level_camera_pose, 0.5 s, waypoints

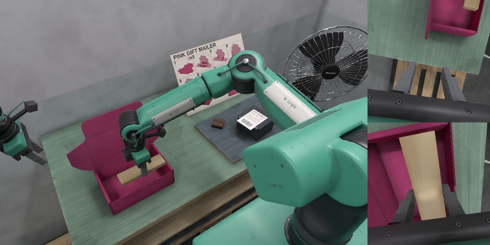R -165 751 570, 1 100 1, 54 0 -84, 45. L -440 602 510, 24 95 20, 55 3 -84, 44. Base. Camera 866, -1 68 73, 100 2 0
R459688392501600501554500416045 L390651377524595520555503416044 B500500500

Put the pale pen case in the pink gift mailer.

R454688389500600501554501416034 L390650377
